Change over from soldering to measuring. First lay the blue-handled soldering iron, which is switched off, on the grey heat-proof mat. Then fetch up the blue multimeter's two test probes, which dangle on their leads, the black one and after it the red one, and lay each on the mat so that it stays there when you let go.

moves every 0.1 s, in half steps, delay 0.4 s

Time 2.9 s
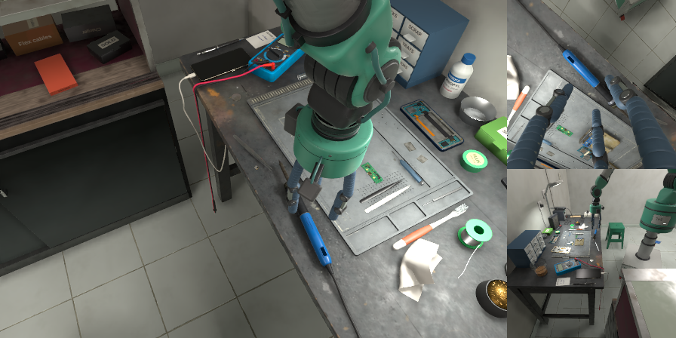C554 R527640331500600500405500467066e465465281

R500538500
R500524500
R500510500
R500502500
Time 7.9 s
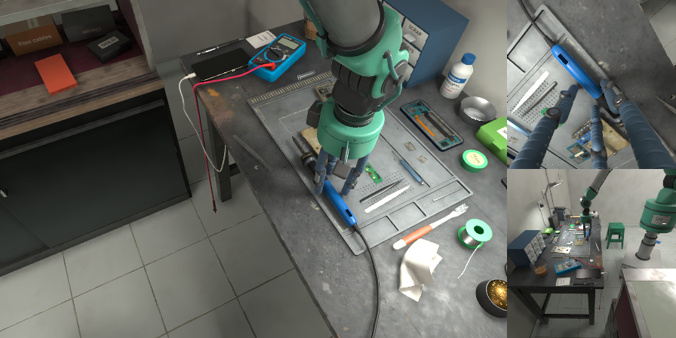C554 R539653351500600500412500453050e475484295

R392498524500502475488
R390504523502502476500
R391506525504502480497
R389506525507502483500
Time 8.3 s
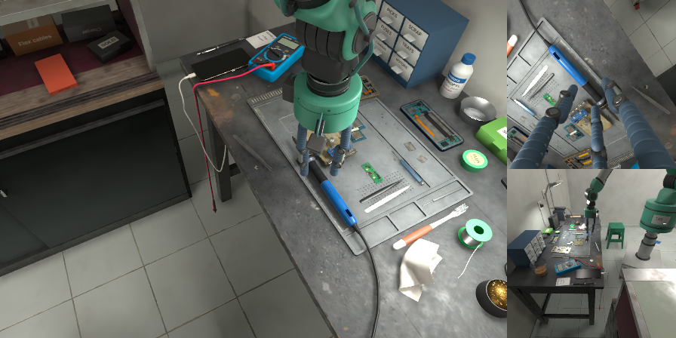C554 R525640354512599500412510454048e457469294

R389508525509502487496
R392516528511502488500
R394526532512500491500
R400538537514500491500
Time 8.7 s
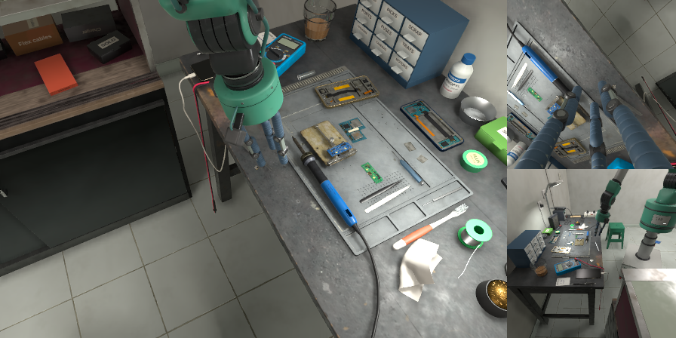C554 R506641359527596501414525455035e443466296

R409548542515502492496
R418562547515502492500
R428574550517500493500
R443584551517500493500
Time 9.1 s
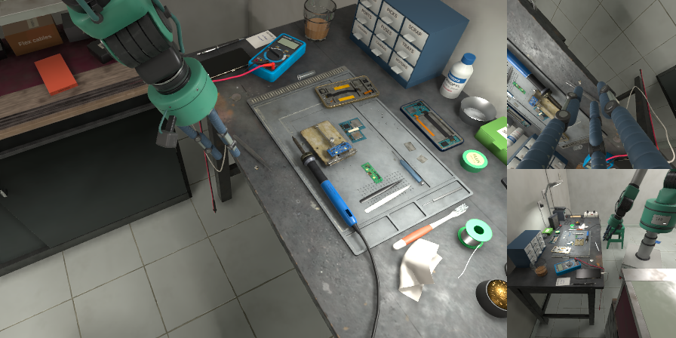C554 R480645365537592508417537458031e423471295

R454590552519500494500
R464594554518500496500e479594530
R472596553518500496500
R475598555518500496500e488592548
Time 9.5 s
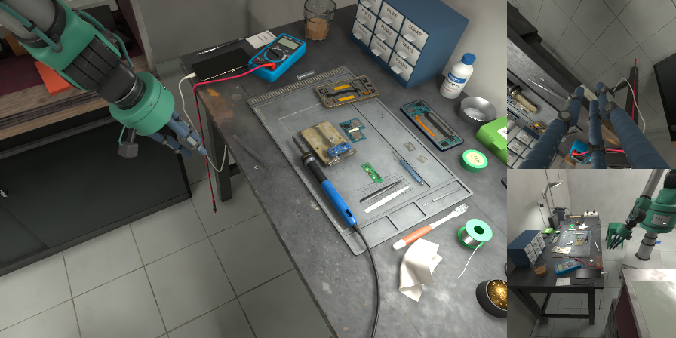C554 R465656374543589516419545463027e414483296

R475594550521500495500
R476596553521500495500
R477598551520502497500
R478596549519502499500
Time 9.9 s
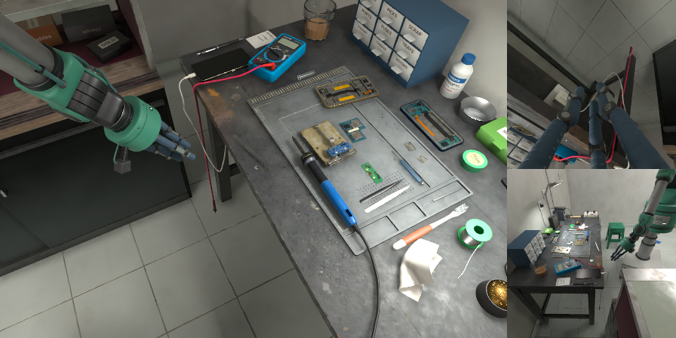C554 R456678386547584526421553470027e408508304

R482594547517500498500
R485588540517500498500
R490590536515500497500
R492586532515500497500
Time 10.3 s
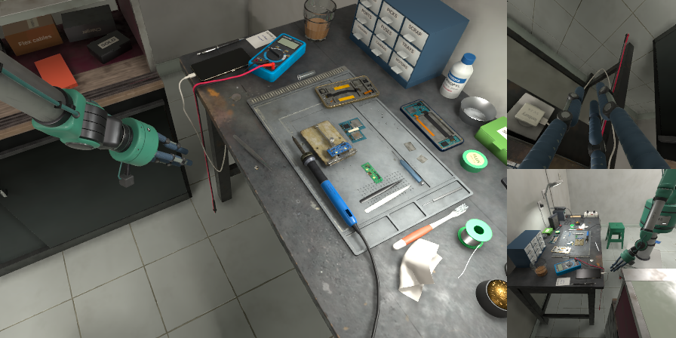C554 R451698397550579536422559478027e404532307

R496582529514502499500
R497582526512502499500
R499582522512500499500
R502584522512500499500
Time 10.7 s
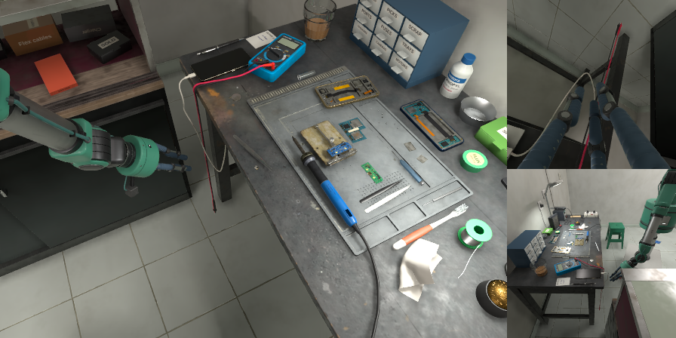C554 R447717405552574543424563485027e401555308

R504582518512500499500
R507582517510500498500
R509584514508500498500
R511582513508502498500
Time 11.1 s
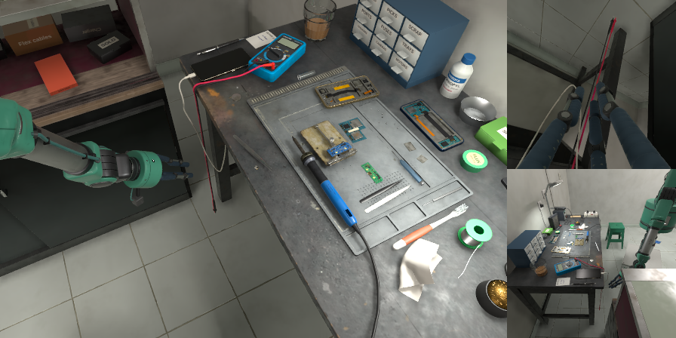C554 R446732410553570547424564490027e400570309

R513584509
R515584506504500500500
R514570503
R511552501
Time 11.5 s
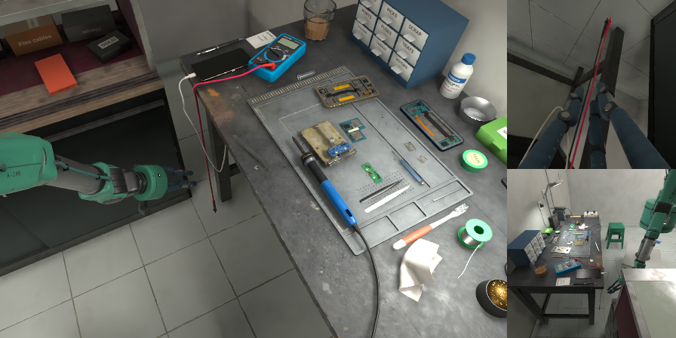C554 R447751414554566552425566495027e400595310

R508526502
Re509472575
Re508462574
Re508462574
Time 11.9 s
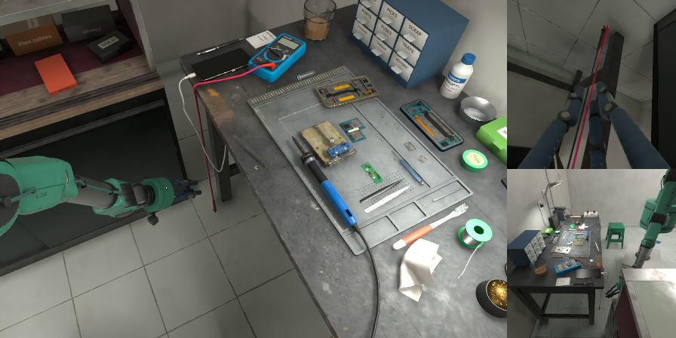C554 R449766415555564553425566497027e401610311

Re507462576
Re507462576
R500500500
hold
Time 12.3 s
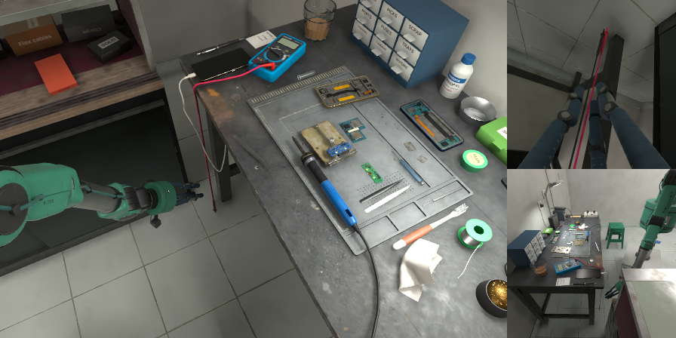C554 R449769416555564553425566497027e402611311

R500504500
R500516500e501514507
R500532500e499530506
R500546500e499546502
R501552498e498554499
R500548500e500550500
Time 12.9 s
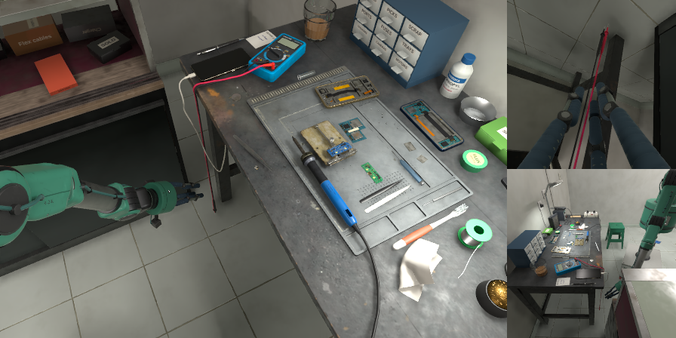C554 R449769415555564553425566497027e402612312

R501536498e499538502
R500518500e501520503
R500506500
hold
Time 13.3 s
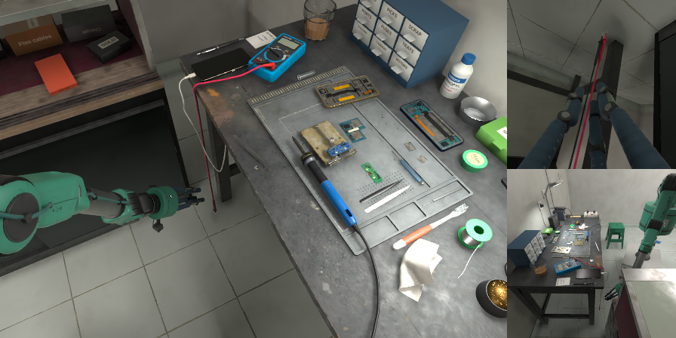C554 R449778416555564553425566497027e402620312

hold
hold
R512510511500500500497
R526518523500500500497
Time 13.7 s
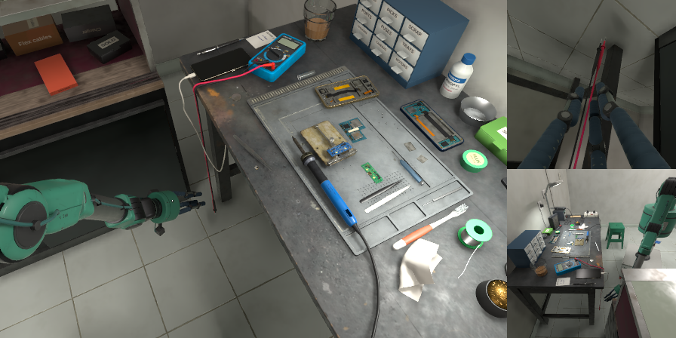C554 R449783416555564554425566497027e402625312

R533522531
R533518531
R533516531
R531514530
R528510529
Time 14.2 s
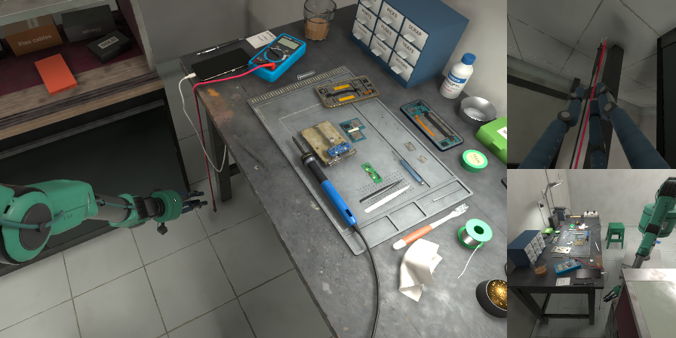C554 R453786419555564553425566497024e404630313

R522508523
R513504514
R506502506
hold
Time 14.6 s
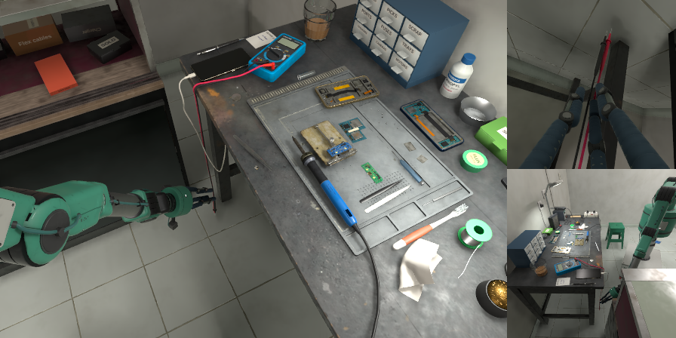C554 R460789425555565553425566497024e408636315

R500500500500500500476
hold
hold
hold
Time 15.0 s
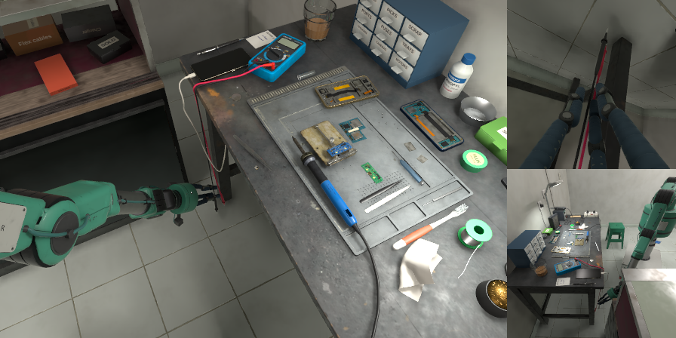C554 R462790428555565553425566497024e409638316

R500498500
hold
hold
hold
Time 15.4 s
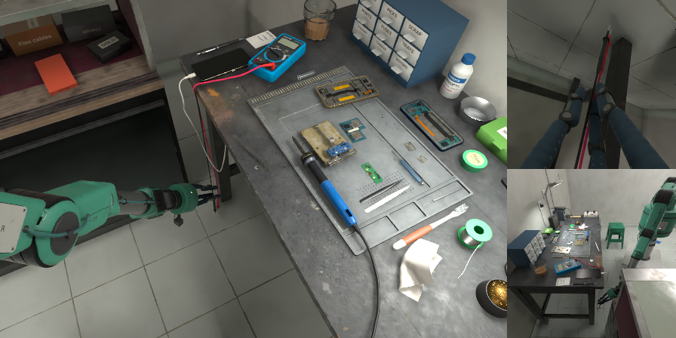C554 R462790428555565553425566497024e409638316

hold
Re509458568
hold
hold
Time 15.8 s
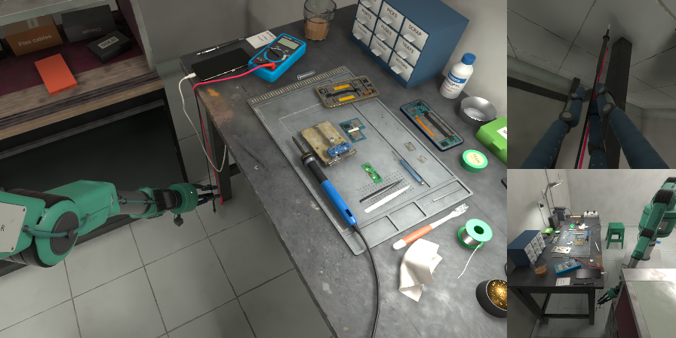C554 R462790428555565553425566497012e409638316

hold
hold
R490482490
R479462480499500497500
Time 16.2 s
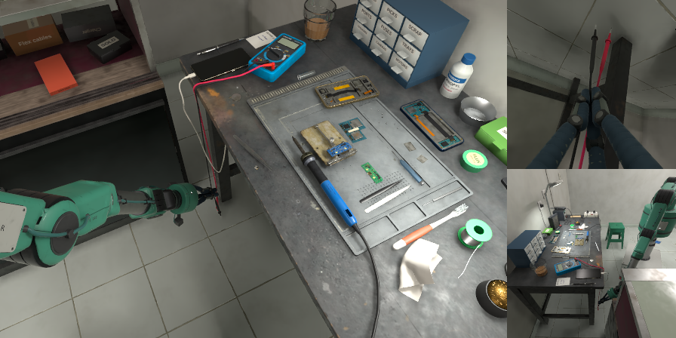C554 R462790428555564553425566497005e409638316

R476446478497498496500
R477444476493496496500e500388568
R477440476492494498500
R477430476487492495500
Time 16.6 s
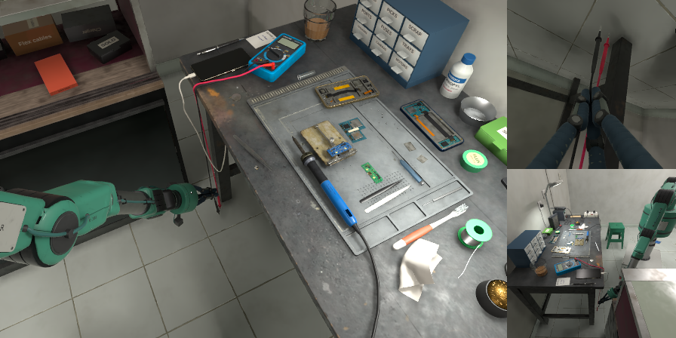C554 R461788426555564553425566497005e408633315

R478422473483490493500
R484418475480488491500e503358588
R488402475476486489500
R489384474470480488500
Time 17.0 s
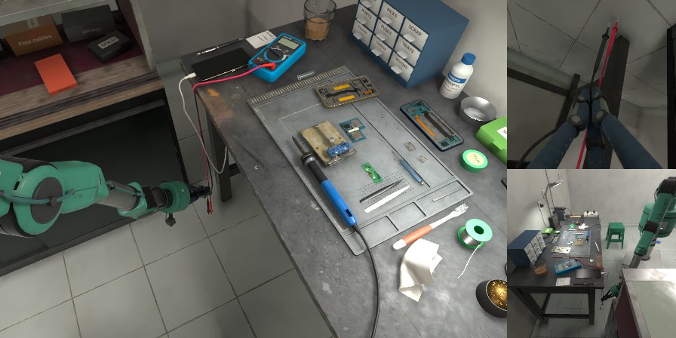C554 R456776421554565553427567492005e407612324

R497368480468478487500
R503388481466478486500
R507392483468478487500
R506390485468478487500
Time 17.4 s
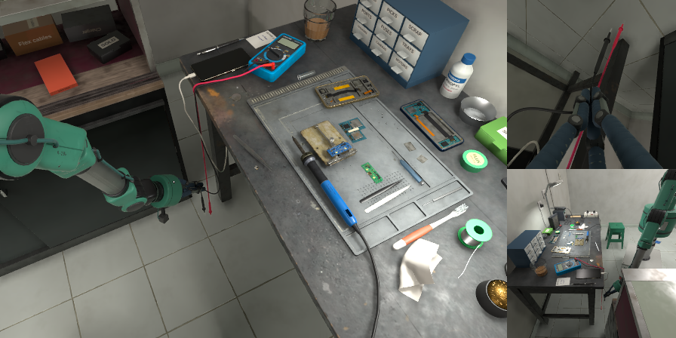C554 R453763417553568550432569478005e407593334

R508396486467476489500
R507394488467476489500
R508398486468476492500
R505398487468476492500
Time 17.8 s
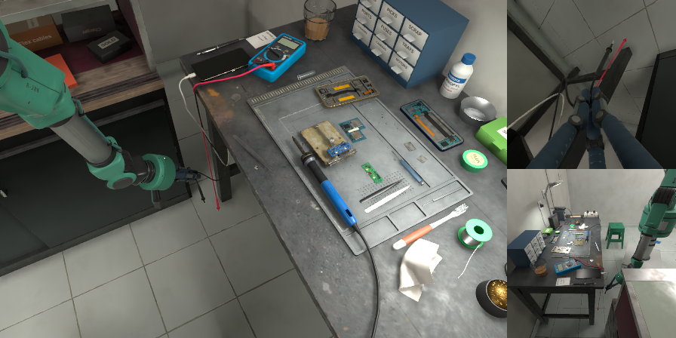C554 R453737413551574544444567452005e409562338

R506400485468474492500
R505400487468474492500
R505400487469474495500
R505398487468472496500
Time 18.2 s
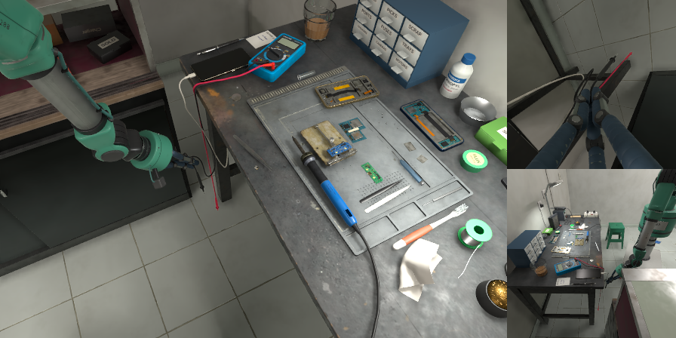C554 R454716410550579536459558430005e410538340

R506398485468472496500
R506396485469472499500
R506394485470472500500
R506396485471472503500
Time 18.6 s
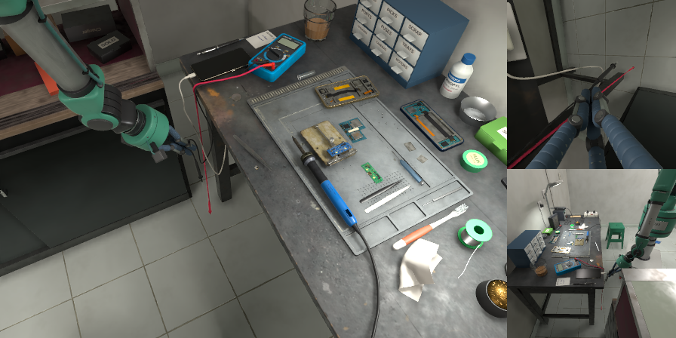C554 R455696407548583528476543413005e412516339

R504398484471474503500
R504396484473474504500
R504394484474474506500
R504390484475472509500
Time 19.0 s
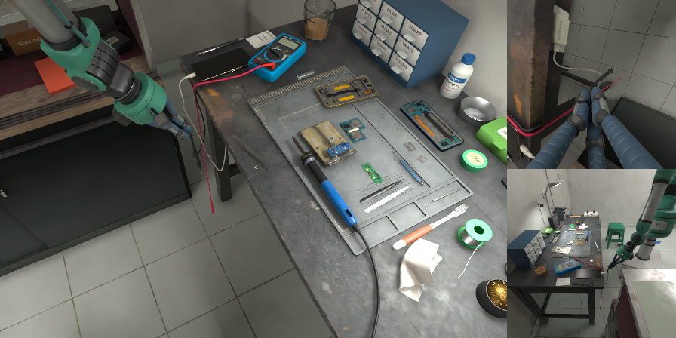C554 R456675404543588520496524403005e413494335

R509386487475472512500
R514384487477474513500
R529390493481476515500
R547396500483476518500
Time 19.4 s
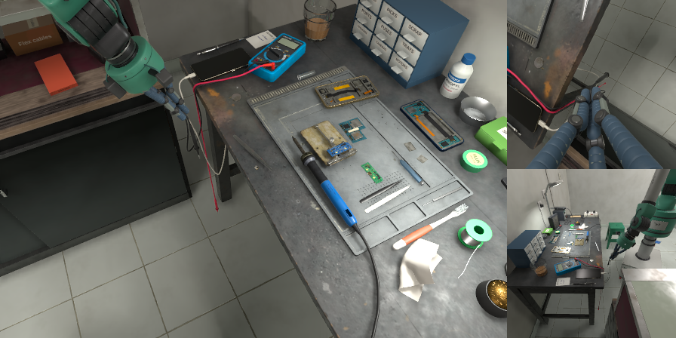C554 R456654400538592511515506401005e415476327

R571416511487480520500
R591438521490486519500
R602466530492494519500
R606484534495498518500
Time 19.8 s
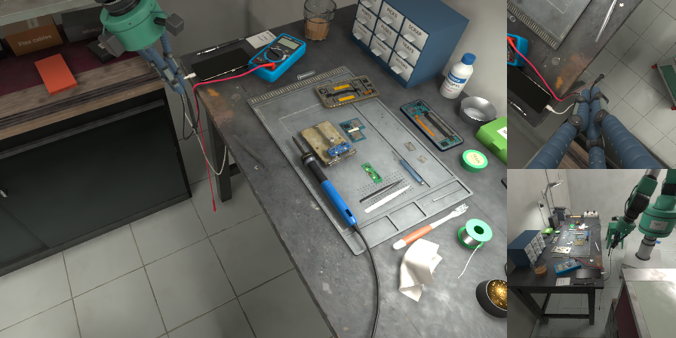C554 R461628398527596503535493407005e419460313

R607500537499500515500
R609506538502500513500
R609510538503500511500
R609510538504500509500
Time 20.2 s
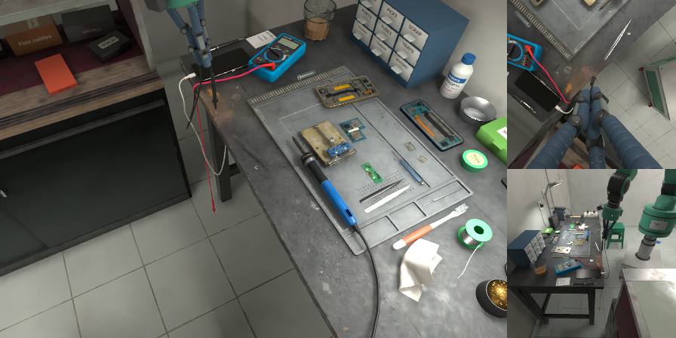C554 R477617402515599499544492410005e429462312

R604508535504500505500
R596506533504500502500
R574506526504500502500
R553504519
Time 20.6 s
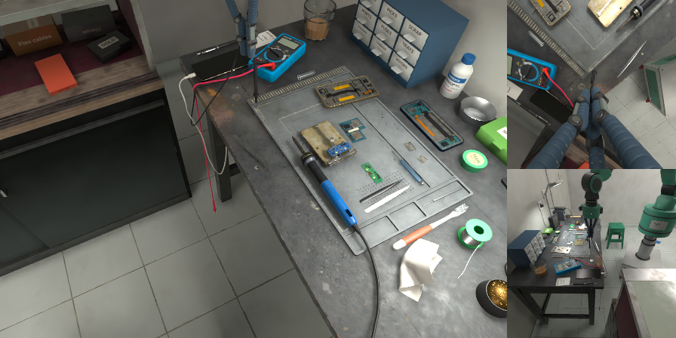C554 R500618409503600498544497410005e445475317

R529502509
R512498504
hold
hold
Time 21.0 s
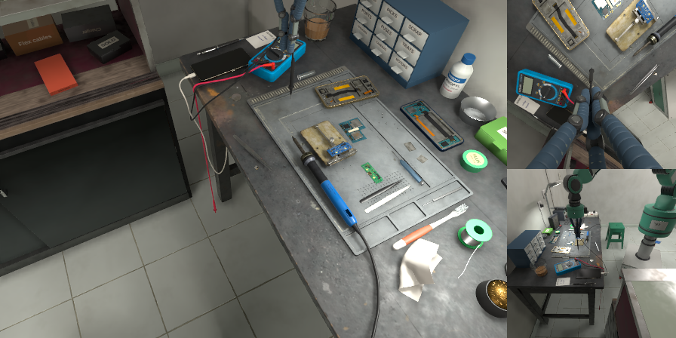C554 R520620417499600500544500410005e458490321

hold
hold
hold
hold
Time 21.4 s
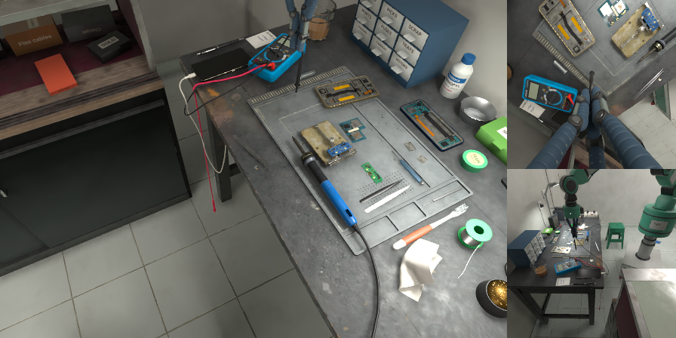C554 R523620417500600501544501410005e459491321

hold
hold
hold
hold
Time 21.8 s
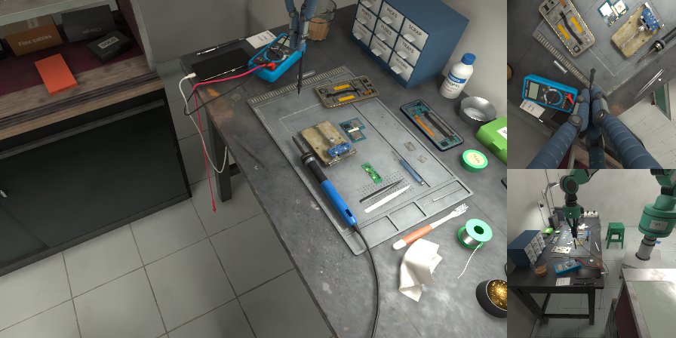C554 R523620417500600501544501410005e459491321

hold
hold
hold
hold
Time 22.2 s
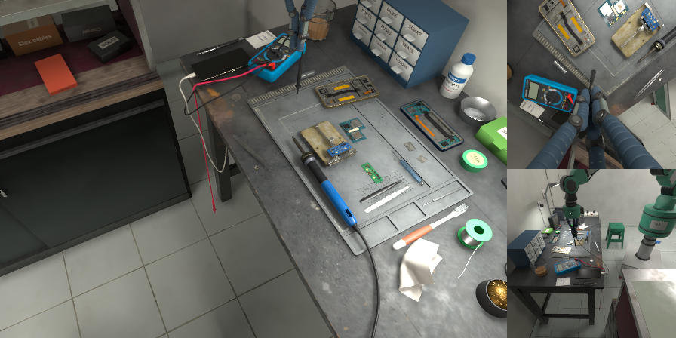C554 R523620417500600501544501410005e459491321

hold
hold
hold
hold
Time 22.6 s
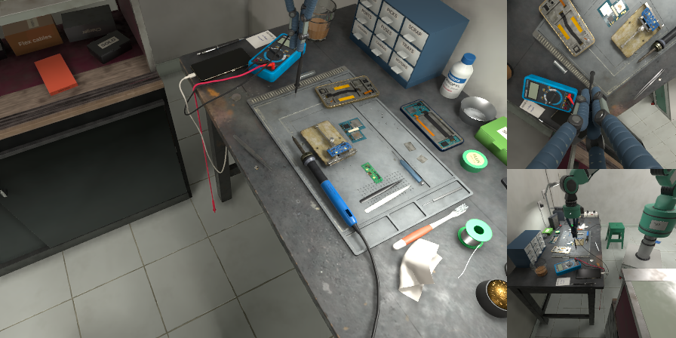C554 R523620417500600501544501410005e459491321

hold
hold
hold
hold
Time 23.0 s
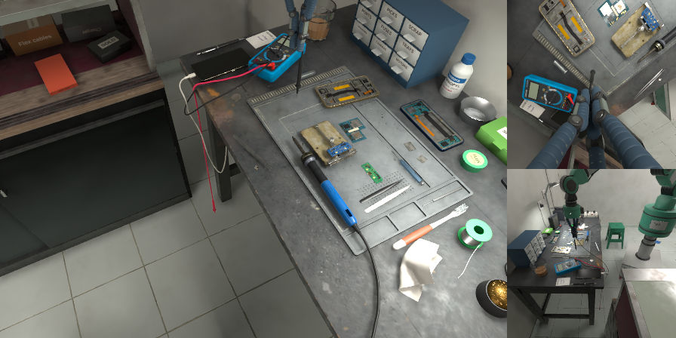C554 R523620417500600501544501410005e459491321

R505512503
R508524502
R485526490
R459516476
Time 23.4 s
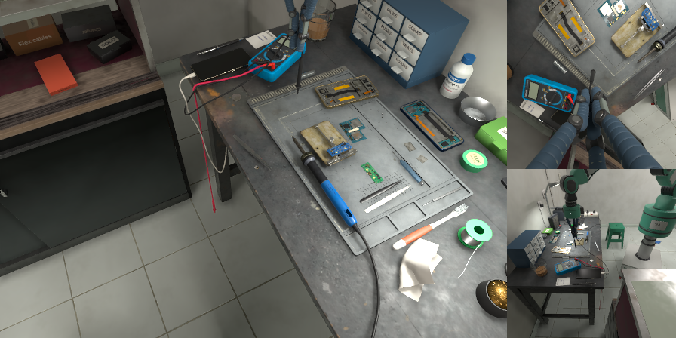C554 R523620417500600501544501410005e459491321

R442510469
R443520467
R446526469
R447528472
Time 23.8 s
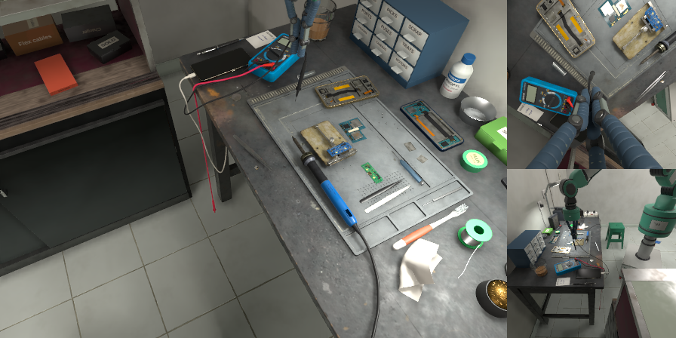C554 R521625416499600500544501410005e458490321

R449536473
R453540473
R459544476
R462552477
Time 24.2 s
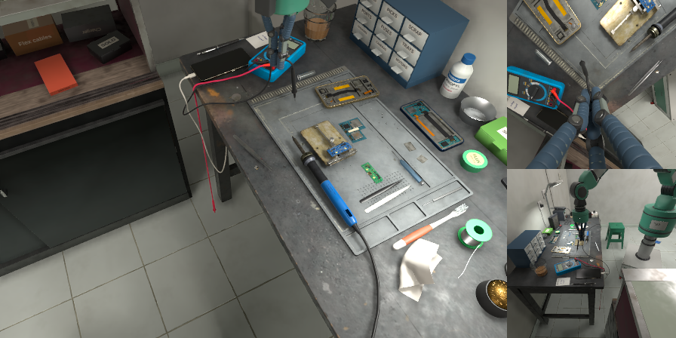C554 R511628411500600501544501410005e454484319

R467554482
R472556485
R479560489
R483562489
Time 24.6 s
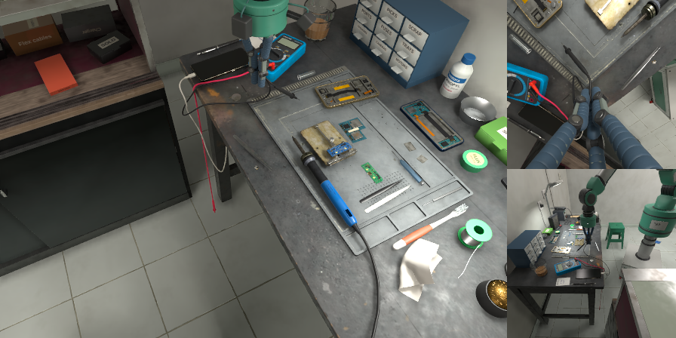C554 R500638405500600501544501410005e450482320

R489554492
R493540496
R498520499
hold
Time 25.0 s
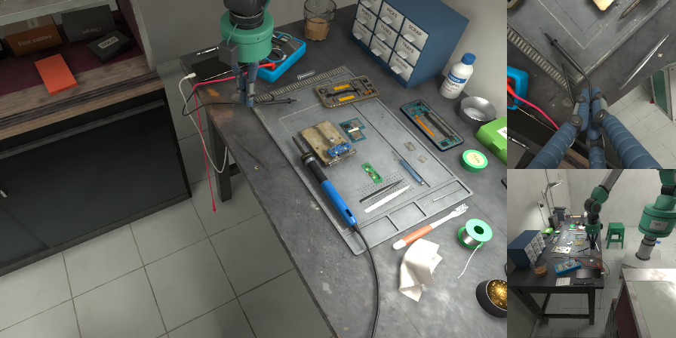C554 R495650402500600500544500410005e450487323

hold
hold
R500500500500500500523
hold
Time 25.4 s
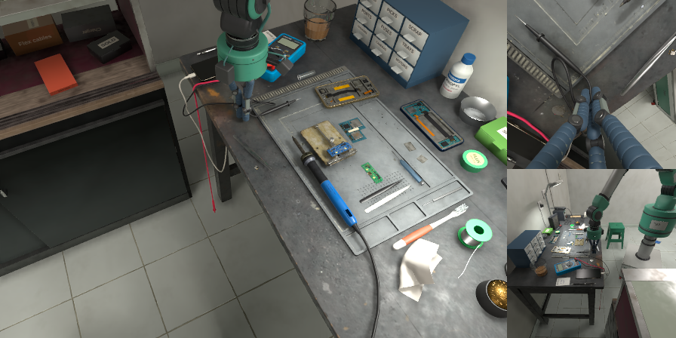C554 R494657401500600501544501410005e451490325

hold
hold
hold
hold
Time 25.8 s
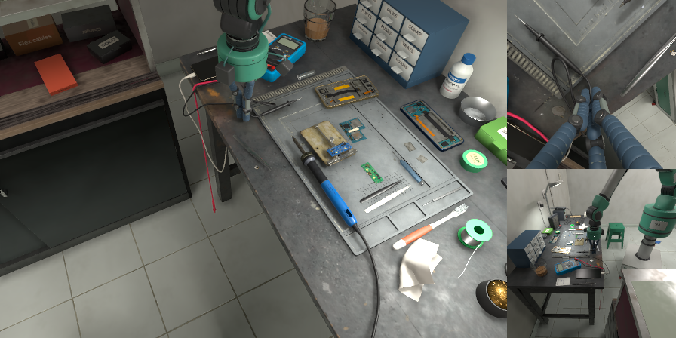C554 R494657401500600501544501410005e451490325

hold
hold
R500476500
R498452499
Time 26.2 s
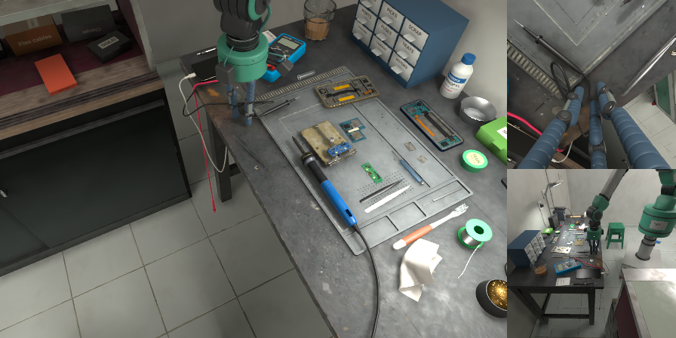C554 R494657401500600501544501410028e451490325

R489424499500504496500
R474418497499510488500
R443436497501516480500
R412466494502522476500
R397496493505524473500
R397506493508524472500
